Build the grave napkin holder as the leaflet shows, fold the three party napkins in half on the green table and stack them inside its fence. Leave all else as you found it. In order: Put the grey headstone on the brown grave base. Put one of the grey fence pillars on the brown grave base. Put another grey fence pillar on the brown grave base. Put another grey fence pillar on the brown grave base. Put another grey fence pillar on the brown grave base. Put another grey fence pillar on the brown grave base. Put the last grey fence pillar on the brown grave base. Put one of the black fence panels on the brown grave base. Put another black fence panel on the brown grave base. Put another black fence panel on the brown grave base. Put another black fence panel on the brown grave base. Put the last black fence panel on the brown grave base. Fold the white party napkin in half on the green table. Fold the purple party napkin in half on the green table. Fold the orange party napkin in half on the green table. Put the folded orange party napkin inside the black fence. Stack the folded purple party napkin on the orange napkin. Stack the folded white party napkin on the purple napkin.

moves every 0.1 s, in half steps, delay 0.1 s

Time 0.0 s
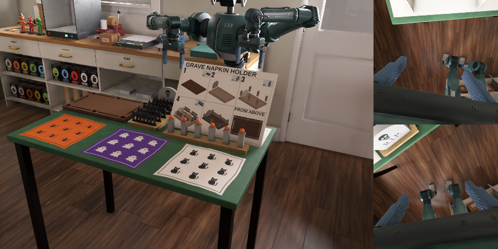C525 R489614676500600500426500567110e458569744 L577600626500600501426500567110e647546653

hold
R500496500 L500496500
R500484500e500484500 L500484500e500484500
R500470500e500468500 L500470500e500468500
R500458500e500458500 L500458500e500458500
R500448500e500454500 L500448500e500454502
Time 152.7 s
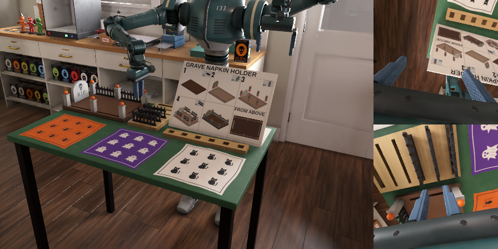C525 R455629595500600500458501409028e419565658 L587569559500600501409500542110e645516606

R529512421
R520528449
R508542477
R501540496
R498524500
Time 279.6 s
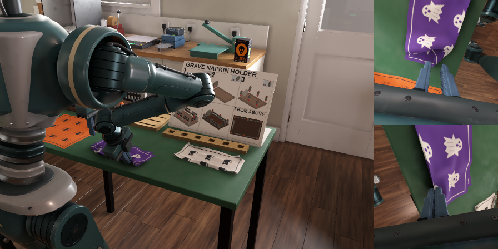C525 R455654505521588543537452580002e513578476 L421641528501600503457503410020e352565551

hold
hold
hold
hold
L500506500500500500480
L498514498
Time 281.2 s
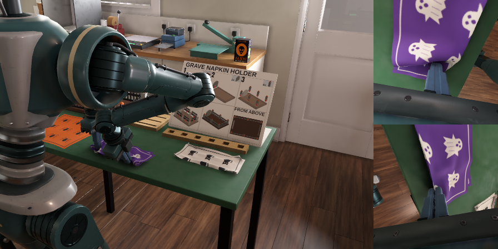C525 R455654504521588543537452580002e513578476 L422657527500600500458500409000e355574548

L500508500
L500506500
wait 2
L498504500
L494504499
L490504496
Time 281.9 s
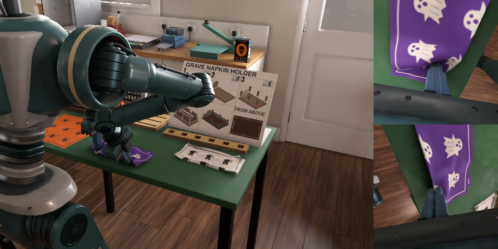C525 R455654504521588543537452579002e513578476 L422659527500600500458500409000e355575548

L486504496
L483504495
L483504495e489492502
L483504495
L483504495
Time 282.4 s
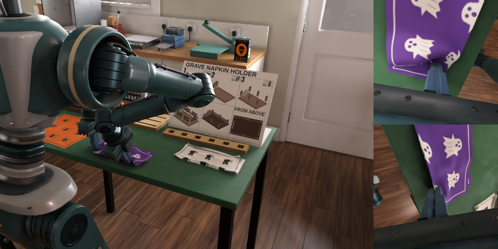C525 R455654504521588543537452579002e513578476 L419659526501600500458501409000e353574548

L483504495
L483504495
L483504495
L483504495
L483504495
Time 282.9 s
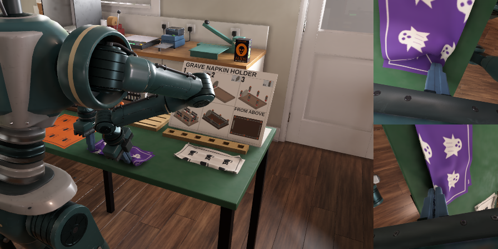C525 R455654504521588543537452580002e513578476 L416659525501600500458501409000e350574548

L483504495
hold
hold
hold
L496498499
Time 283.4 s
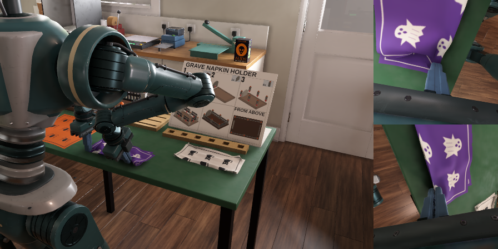C525 R455654504521588543537452580002e513578476 L414659524501600500458501409000e348574548

L496490499
L498476502
L503464505500500500520
L513464510
L524470518
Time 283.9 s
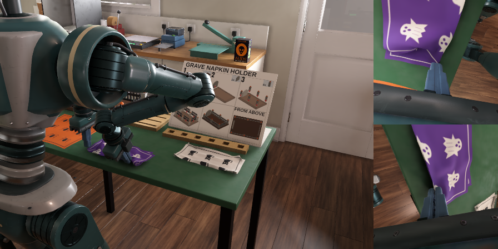C525 R455654504521588543537452580002e513578476 L414652525500600500458500409008e348570549

L529478523
L532484525
L532486527
L530486525500502500500
L522490518
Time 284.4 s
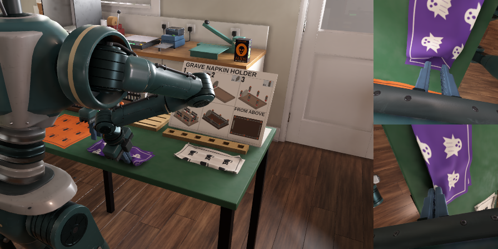C525 R455654505521588543537452580002e513578476 L422648532500600500457500410020e353568550

L515494510
hold
L502500502
hold
hold
L498504500500500500516
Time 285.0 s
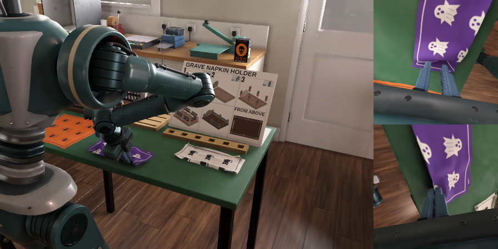C525 R455654505521588543537452580002e513578476 L424647534500600500457500410020e355568550

L494508499
L488516500
L484522499
L486526498
L492528497
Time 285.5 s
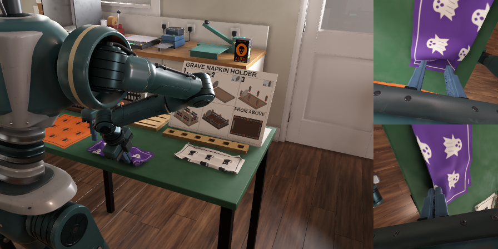C525 R455654505521588543537452580002e513578476 L421652534500600500457500410036e353570549

L501528496500498500500
L507526495e514508498
L509520497
L506512499
L504508499
